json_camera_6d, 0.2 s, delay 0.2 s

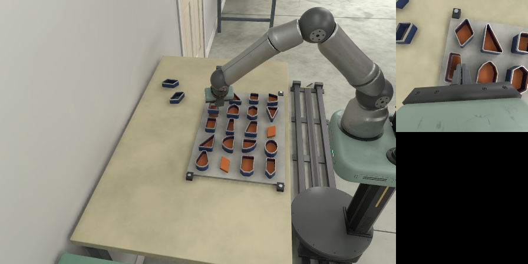R 84 -120 1360, 1 30 95, 100 -9 2, 1. Base. Camera 915, -5 -72 -69
{"arm": {"position": [0.084, -0.120, 1.360], "rotation": [-0.088, -0.948, 0.304, 0.996, -0.086, 0.021], "gripper": 0.001}, "base": [0.000, 0.000, 0.000]}

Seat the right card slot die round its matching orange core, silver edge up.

{"arm": {"position": [0.085, -0.113, 1.366], "rotation": [-0.090, -0.951, 0.296, 0.996, -0.088, 0.020], "gripper": 0.000}, "base": [0.000, 0.000, 0.000]}
